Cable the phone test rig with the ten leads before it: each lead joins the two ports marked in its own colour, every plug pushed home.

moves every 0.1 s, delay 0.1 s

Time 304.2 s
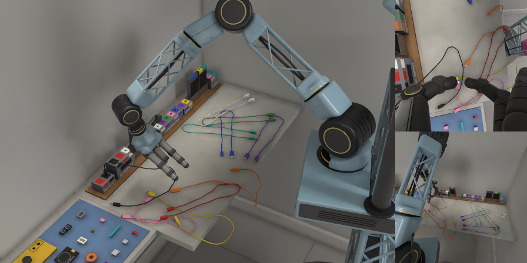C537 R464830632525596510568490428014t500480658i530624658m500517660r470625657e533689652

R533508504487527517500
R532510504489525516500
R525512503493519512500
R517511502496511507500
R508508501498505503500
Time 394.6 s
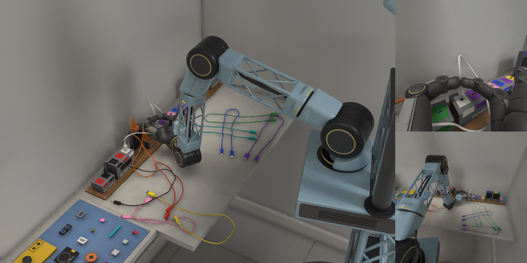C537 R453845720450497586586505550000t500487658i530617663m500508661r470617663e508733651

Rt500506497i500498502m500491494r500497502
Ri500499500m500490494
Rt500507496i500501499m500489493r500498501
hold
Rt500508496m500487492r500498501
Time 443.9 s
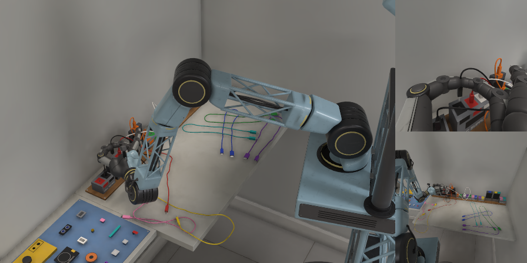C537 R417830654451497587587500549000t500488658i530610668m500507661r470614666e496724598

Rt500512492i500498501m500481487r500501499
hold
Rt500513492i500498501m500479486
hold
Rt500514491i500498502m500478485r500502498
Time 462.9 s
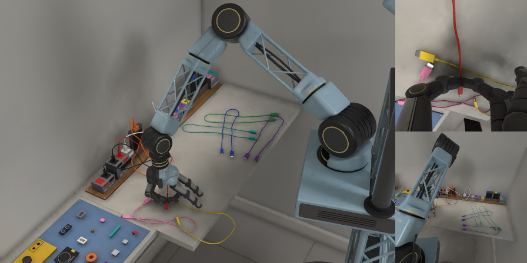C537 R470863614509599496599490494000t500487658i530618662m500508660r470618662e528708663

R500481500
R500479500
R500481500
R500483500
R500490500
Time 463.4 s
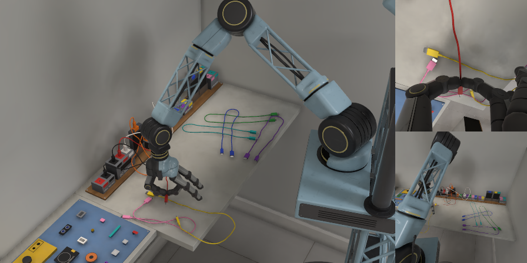C537 R470853614509599496599490494000t500487658i530618662m500508660r470618662e532701663

hold
hold
hold
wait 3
R497490501502500501500
R491479502504498503500e505485491
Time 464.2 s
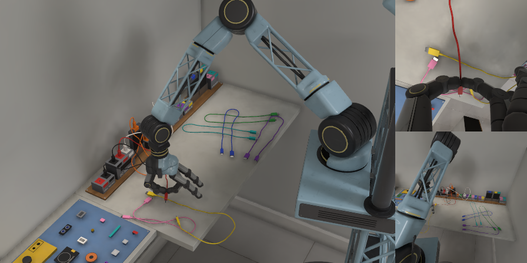C537 R470851615509600496599491494000t500487658i530618662m500508660r470618662e533700663

R480469504512494507500e501471471
R470467506521491511500e494464451
R465469505526489512500e488469445
R467476505526489512500e484479446
R468483507526489512500e481488447
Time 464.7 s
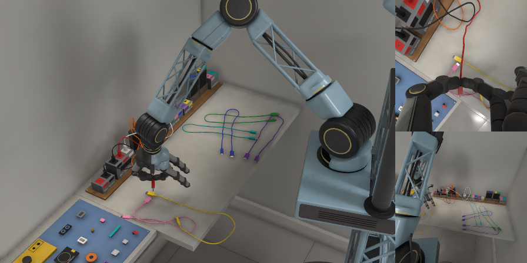C537 R455836619490595529599508509000t500487658i530618662m500508660r470618662e530686642

R468486506527490511500e478496448
R466488506529490510500e473506450
R464490508531490510500e469516451
R462494509533491510500e465526452
R461497509533491510500e462536453
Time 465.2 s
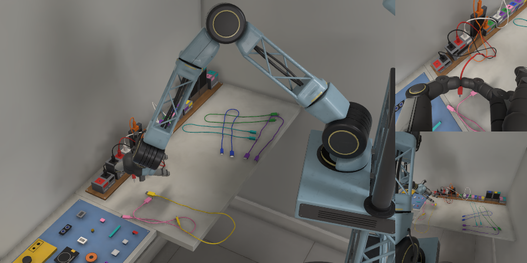C537 R439830623469571563594514531000t500487658i530618662m500508660r470618662e520687623

R459500510534492510500e460545454
R458504512534493509500e460555457
R458509513532495508500e463563461
R458515514527496506500e468565469
R462519514521497505500e474563477
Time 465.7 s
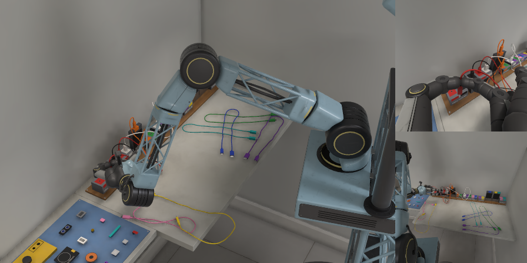C537 R414832631452519586588503548000t500487658i530618662m500508660r470618662e498717599

R472518511513498503500e483547488
R484514508
R494506504
hold
R500502500
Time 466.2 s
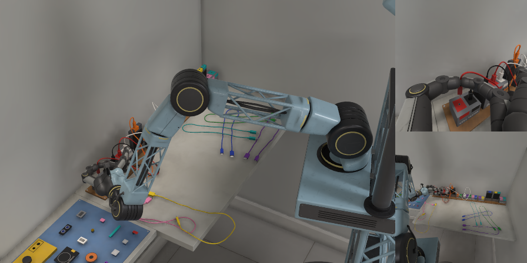C537 R406837634451507587587500550000t500487658i530618662m500508660r470618662e494730596

R500501500
hold
hold
hold
R501504499
R501509498
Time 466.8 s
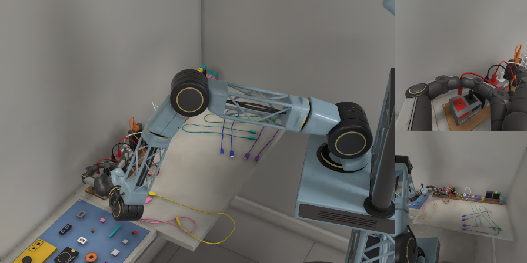C537 R406838634450507586587500550000t500487658i530618662m500508660r470618662e493731596

R501511498501500500500
R501510498
R501508500
R500506501
R499504502
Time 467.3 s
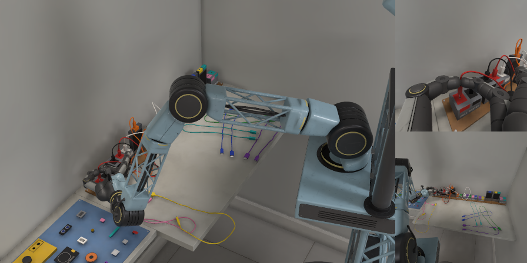C537 R407843634450507587587499550000t500487658i530618662m500508660r470618662e492735594

R499503502
R499502502
R499502503
R500502502
R500502501
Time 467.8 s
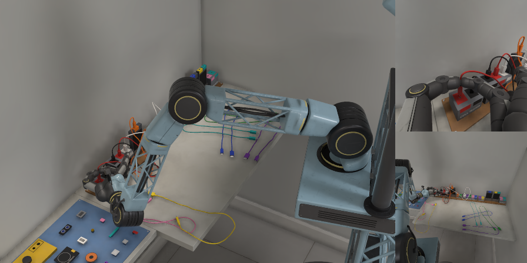C537 R406844635450507586587499550000t500487658i530618662m500508660r470618662e492736594

R500502500
R500502500
R501502499
R501502499
hold
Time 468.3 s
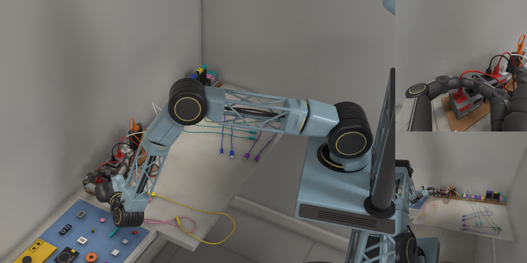C537 R406845634450506586587499550000t500487658i530618662m500508660r470618662e492737594

Rt500504498i500500501r500499501
Rt500505498i500499502m500493496r500499502
hold
Rt500506497i500498501m500491495r500497502
Ri500501499r500500499
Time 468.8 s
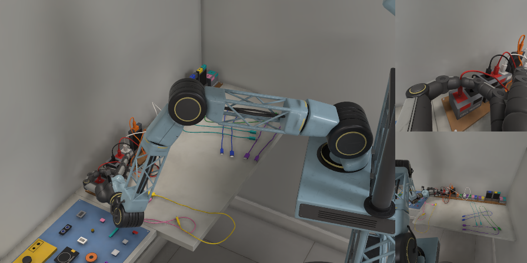C537 R406845634450506586587499550000t500487658i530617664m500508660r470617664e492737594

Rt500506496m500490494r500501499
Rt500507496i500504497m500489494r500498501
R500502500
R501502499t500508496i500502498m500488493r500496503
R502503498t500508495m500487492r500497502
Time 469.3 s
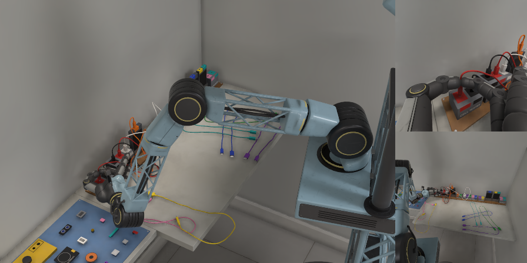C537 R406845634450506586587499550000t500488658i530617663m500508661r470614665e492737594

R502504498e500502503
R501506499t500509495i500496502m500485491r500498502
R501507500t500510494i500495504m500485490r500498501
R501507500i500494504m500484490r500498501
R501507499
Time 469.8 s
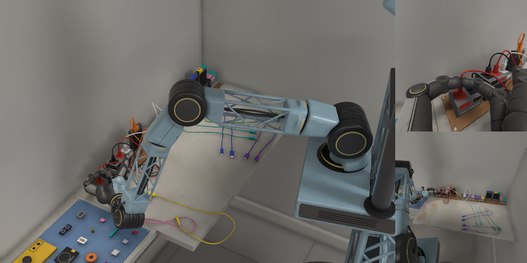C537 R407846634450506587587500550000t500488658i530613666m500508661r470610668e492739595

R500509500t500511493i500497502m500482489r500499501
R500510499i500498501m500482488
R501510499
Rt500513492i500498501m500480487r500498501
hold
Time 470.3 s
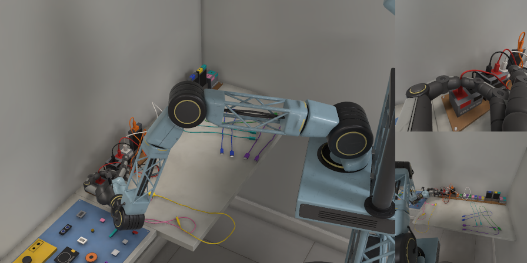C537 R406848634450506587587500550000t500488658i530608669m500508661r470609669e491740594

Rt500514491i500498501m500479485r500497501
hold
Rt500515490i500498502m500477484r500498501
hold
Ri500497502m500476483r500499501
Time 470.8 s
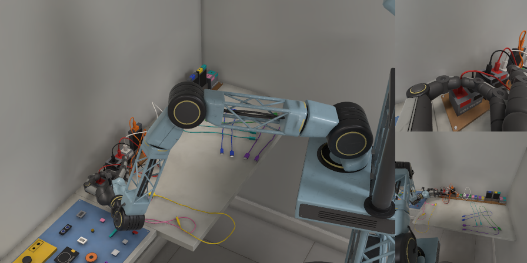C537 R406848634450506587587500550000t500488659i530607670m500508661r470606670e491740594

Rt500516489m500475482r500498502
hold
Rt500517489i500498501m500474481r500498501
hold
R501506499t500518488i500498501m500472480r500498501
R502508498t500518487i500498501m500472478r500498501
R502510498
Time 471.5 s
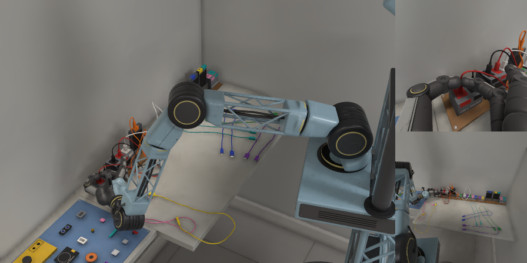C537 R406848634450506587587500550000t500488659i530602673m500509661r470603672e491741594

R502511498t500519486i500498501m500470477r500498501
R502510498
R502507498t500520485i500498501m500469475r500497501
R502504498
R502502498t500521484i500497501m500468474r500498501
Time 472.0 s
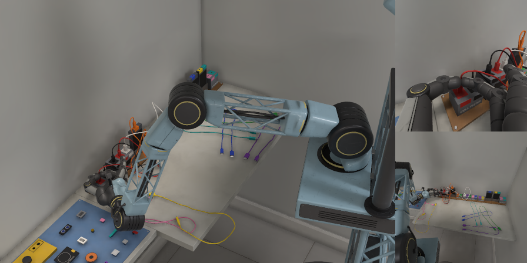C537 R406848634450506587587500550000t500488659i530600674m500508662r470599674e491740594

R501500498
Rt500522484i500498501m500467473r500498501
R501499499
Rt500523483i500498501m500466471r500497502
hold
hold
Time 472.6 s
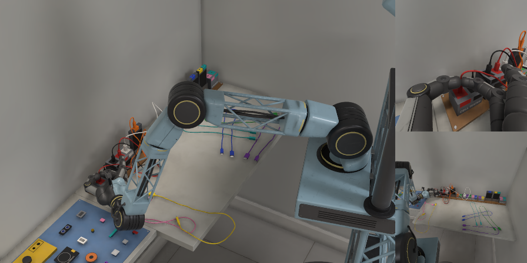C537 R407848634450506586587499550000t500488659i530596675m500508662r470597675e491740594

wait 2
Rt500522483m500466472
Rt500515488i500508496m500476481r500508496
R502499495t500502496i500517491m500495493r500517490
R505498491t500493498i500522487m500508498r500517490e501496500
R508496484t500492498i500516489m500510498r500516489
R512493481t500500499i500512490m500503501r500514489
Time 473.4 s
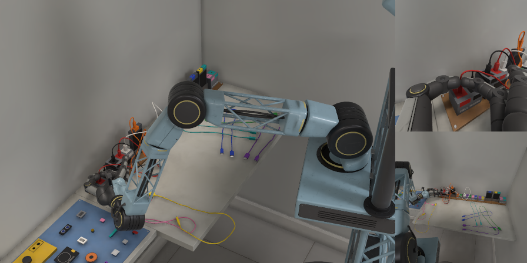C537 R408847632450507586587499550002t500485658i530615665m500511659r470612667e492739593

R516490486498501499500t500500501i500508493m500501501r500511491
R523487495496505499500t500498500m500502500
R536483507489515499500r500503498e509468518
R548482514483524498500m500503500e513461533
R551482519479529499500e516460540
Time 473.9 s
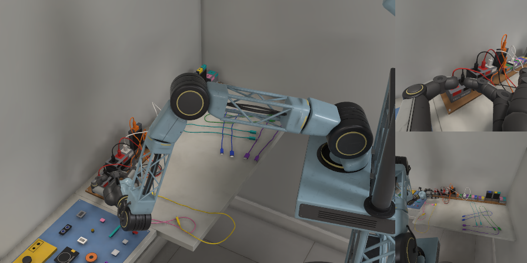C537 R421841629462517591592503538012t500482657i530624657m500516660r470625656e495724598

R550486520478531500500e517466543
R547489520478532502500e518471545
R545491521479533504500e519476546
R544492522481534505500e520480547
R543493522482535506500e523481548
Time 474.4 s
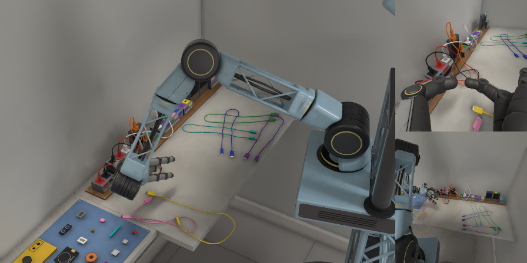C537 R445836638505548588599510488013t500481657i530625657m500517660r470625657e503711616

R542494522483535508500e526481549
R542495523485535509500e530481549
R542496523486535510500e533482549
R542497523487535510500
R542497522489536511500
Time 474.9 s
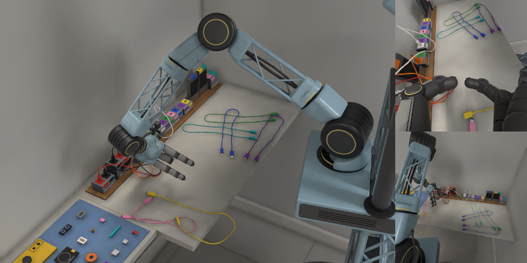C537 R470834649543574551567512427013t500481657i530625657m500517660r470625657e521699644

R542499522491536511500
R541500522492536512500
R542500522493536512500e550480539
R542500522494537512500
R542501521496537511500
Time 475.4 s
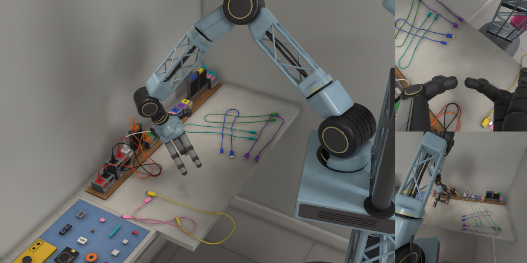C537 R491833659545589511508509401013t500481657i530625657m500517660r470625657e544688663

R542502521497537511500
R542502520498536511500
R542503520499536510500
R542504519500537510500
R542505519502537509500
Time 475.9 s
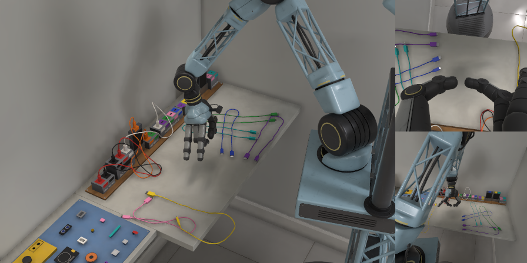C537 R512835669525596485444501417013t500481657i530625657m500517660r470625657e570676670

R542505519503536508500
R541506518503536507500
R541507517504536507500
R542508517505536506500
R542510517505536505500
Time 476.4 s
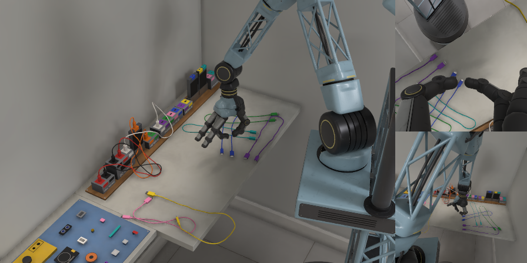C537 R533838678500599483405494470013t500481657i530625657m500517660r470625657e588668668

R541512517506536504500
R542514518506536503500
R542518517506534502500
R540522516506529501500
R528522512504518500500
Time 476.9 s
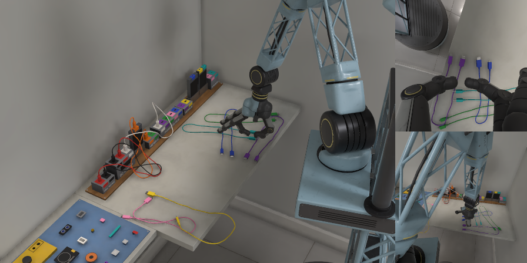C537 R555846688487599498406488532013t500481657i530625657m500517660r470625657e594667669

R515518507502507499500
R505511502
R501504500
hold
hold
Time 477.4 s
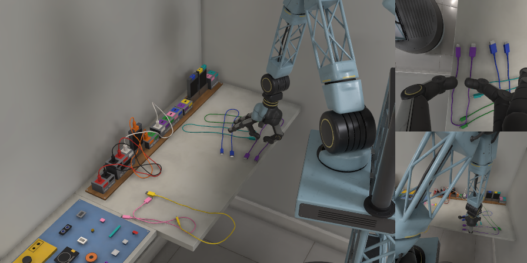C537 R561852691487599502410488542013t500481657i530625657m500517660r470625657e592670672

hold
hold
hold
R498506497
R497512494500501500500
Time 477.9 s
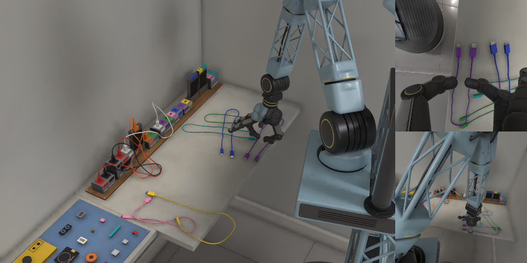C537 R561853690488599502410488542013t500481657i530625657m500517660r470625657e591671673

R497516492
R497516492500501500500
R497516492
R497516494
R499515496
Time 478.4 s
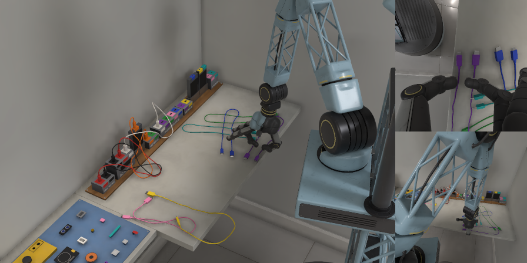C537 R559861686488599502411488543013t500481657i530625657m500517660r470625657e584677678

R500513498
R500510499
R500507500
R500505500
R500505500500501500500
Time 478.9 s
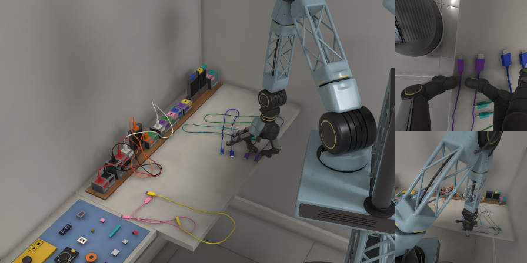C537 R559866686488599502411488543013t500481657i530625657m500517660r470625657e581682681

R500504500
R500503500t500499501
hold
hold
Rt500498503
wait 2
R499501500t500498503
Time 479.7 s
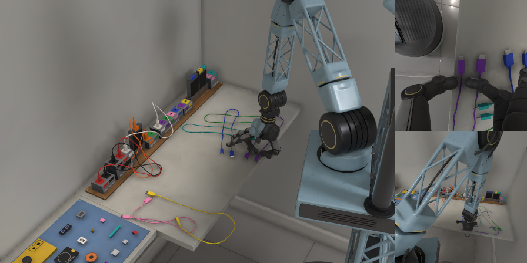C537 R559867686488599502411488544013t500481656i530625657m500517660r470625657e580683682

R499500500t500499502m500498500
Rt500504501m500495500
hold
Rm500495500
Rt500504501m500495500
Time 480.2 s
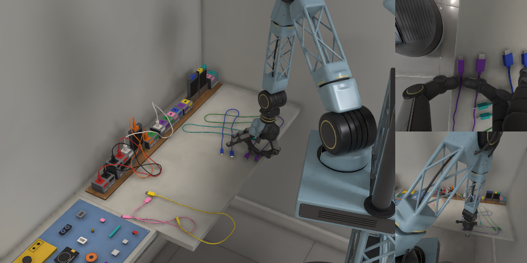C537 R559867686488599502411488544005t500484657i530625657m500512660r470625657e580682681

Rt500503501m500495500
Rt500503501m500496500
Rt500504500
R500500500m500498500
R500498500t500504500m500494499
R500495500t500504500m500494499
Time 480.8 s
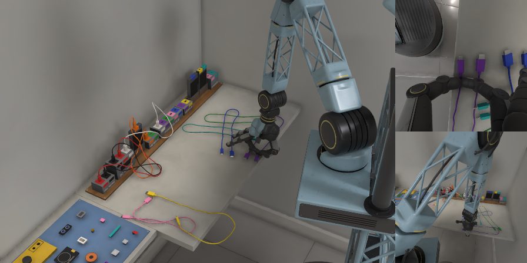C537 R559867686488599502411488544000t500489658i530625657m500508661r470625657e581682681

R500489499t500505500
R500483498t500505497i500498502m500491495r500498501
R498473495500500499500t500509493i500493506m500484489r500495504
R496465492499501498500t500513490m500478484r500493506
R492462488498503496500t500513491i500492506r500492506
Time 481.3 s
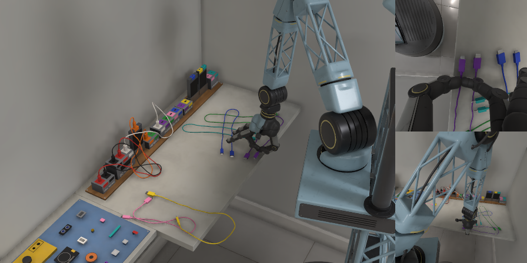C537 R559858685488599502411489544000t500490659i530621660m500508662r470621660e583672672

R489464484496504494500i500492506m500478485r500492506
R485468481496504494500i500492506r500492506
R482472477497503495500i500492505r500492505
R480480472498502496500i500492505r500492505
R477487469i500492505r500492505
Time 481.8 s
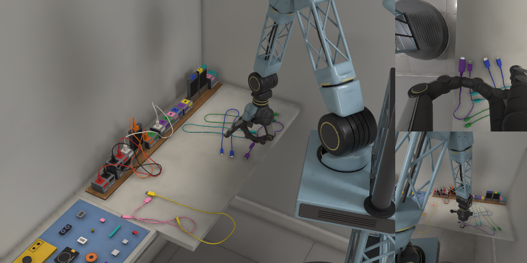C537 R552841675497600498413498550000t500490659i530608669m500508662r470609669e577659651

R476495468i500492505r500492505
R477502467i500493504r500492504
R477508466
R477512467r500496502
R480518470i500498501r500496501
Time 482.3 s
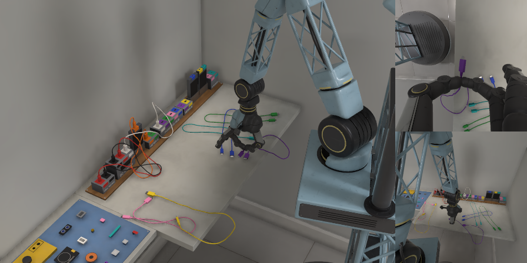C537 R540840658499600498414500550000t500490659i530599675m500508662r470598675e564659640

R482525474499500501500r500497501
R485531479
R488534484
R492536489
R495534493i500499500
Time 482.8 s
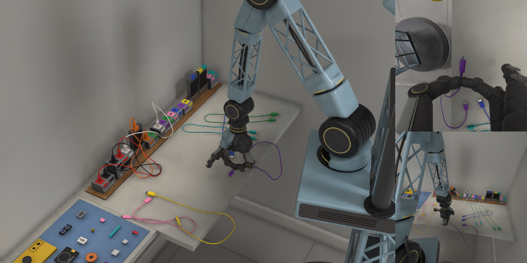C537 R532855646498600497414500550000t500490659i530598676m500508662r470595676e546672644

R498526496
R500516498i500499500
R500507499i500498501
hold
hold
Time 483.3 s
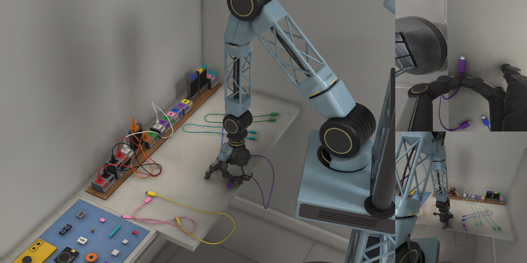C537 R531864644496600498414498551000t500490659i530597676m500508662r470597675e540679647

hold
hold
hold
hold
hold
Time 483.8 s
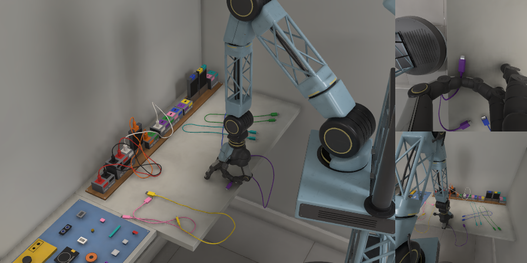C537 R531865644496600499414497551000t500490659i530596676m500508662r470596675e540679647

hold
hold
hold
hold
hold
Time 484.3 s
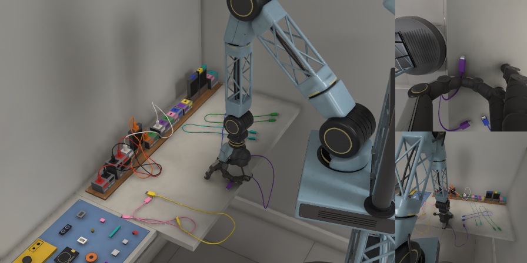C537 R531865645496600499414497551000t500490659i530596676m500508662r470596675e540679647

hold
hold
hold
R498496502
R496489504
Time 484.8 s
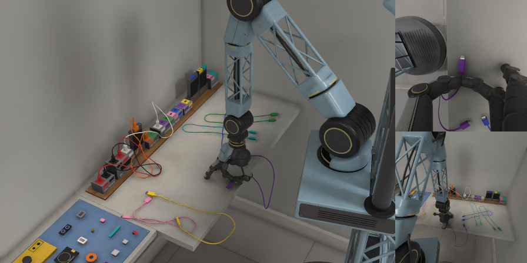C537 R531864645496600499414497551000t500490659i530596676m500508662r470596675e540678647

R492480510498501498500i500499500
R488474517499504499500
R484475522500511500500
R482479525501518501500
R479484526502526502500
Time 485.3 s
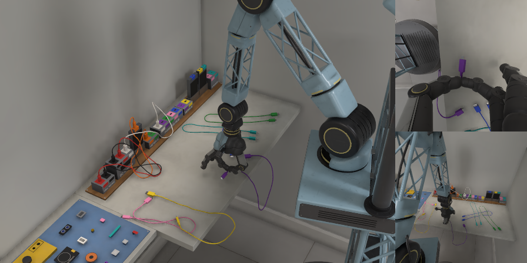C537 R525854652497600498420499560000t500490659i530594676m500508662r470595676e549670643

R479488526502532503500
R479492525502535503500
R480495524502535503500
R480498524503535503500
R479500524503535503500
